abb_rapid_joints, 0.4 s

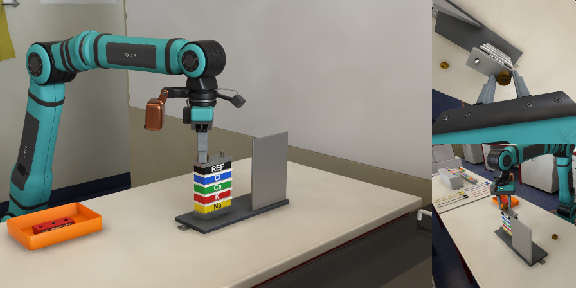R joints 9 15 75 0 90 145, 802 -122 169, 0 0 -100, 44 -90 0, 36. Camera 1418 -1216 521, -45 86 -25, 88 47 0
MoveAbsJ [9.3,15.2,74.9,0.0,89.8,144.6], vmax, fine, tool0;
g_MoveTo 36.3;

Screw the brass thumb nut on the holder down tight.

MoveAbsJ [9.4,15.2,74.8,0.0,90.0,84.3], vmax, fine, tool0;
